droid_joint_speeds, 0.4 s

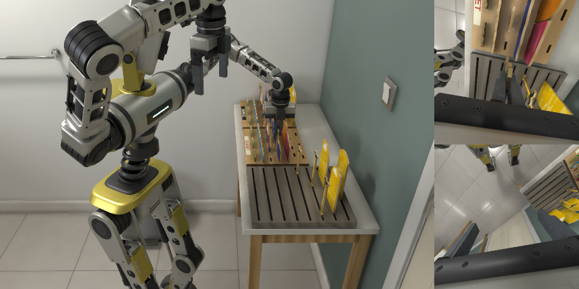R joints 155 11 -102 84 -28 100 -109, 279 1 558, 0 0 -100, 0 100 0, 110. L joints 42 100 -58 114 91 -73 -46, 303 462 175, 0 0 -100, 88 47 0, 6. Torso joints 460. Base. Camera 712 -758 927, -41 74 -54, 88 48 -1

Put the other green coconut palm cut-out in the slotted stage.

[0.00, 0.00, 0.00, 0.00, 0.00, 0.00, 0.00, 0.00, -0.13, 0.10, -0.26, -0.05, -0.03, 0.39, -0.14, 1.00, 0.000, 0.000, 0.000, 0.000]
